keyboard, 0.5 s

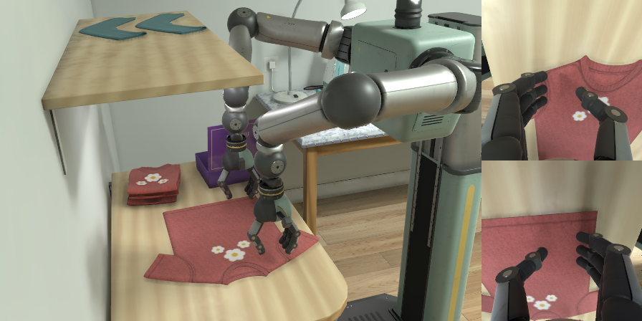R -42 695 1300, -1 100 1, 96 0 28, 45, tips 0 -32 145, 23 31 147, 0 31 147, -23 31 147. L 45 701 1018, 1 100 0, -96 1 -28, 44, tips 0 32 145, 23 -30 147, 0 -30 147, -23 -30 147. Base. Camera 750, -2 41 91, 100 5 0

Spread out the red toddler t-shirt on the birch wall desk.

R> a2 f22 w8 L> a3 f22 w1
